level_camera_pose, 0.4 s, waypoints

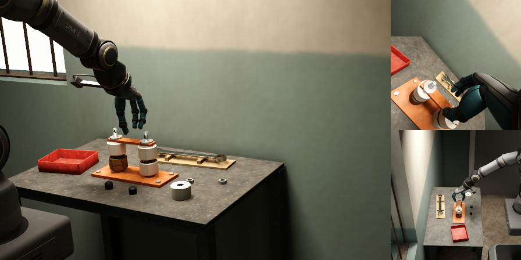R -173 394 1394, 1 100 -1, 49 0 87, 34, tips 13 16 104, 20 62 106, 5 63 105. Base. Camera 1319, -2 28 96, 100 6 0
R457599598501600499549500587034t500500500i500500500m500500500 B500500500

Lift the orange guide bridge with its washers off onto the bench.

R456607599501600500551500586034
